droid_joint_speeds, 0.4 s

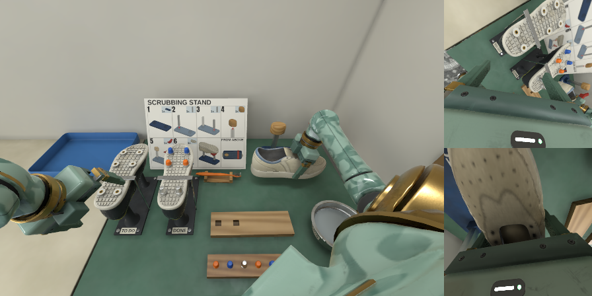R joints 2 42 31 85 97 -126 147, 339 -569 881, 14 19 -97, -80 60 1, 90. L joints 108 29 -109 117 87 -63 123, 465 28 1060, 37 -33 -87, 10 -92 39, 110. Torso joints 381. Base. Head -38 42. Camera 117 -51 1424, 59 -45 -67, -61 -79 0

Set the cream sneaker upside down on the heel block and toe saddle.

[0.03, -0.04, 0.03, 0.01, -0.01, -0.06, 0.01, 0.26, 0.00, 0.00, 0.00, 0.00, 0.00, 0.00, 0.00, 0.00, 0.001, 0.000, 0.000, 0.000, 0.00, 0.00]
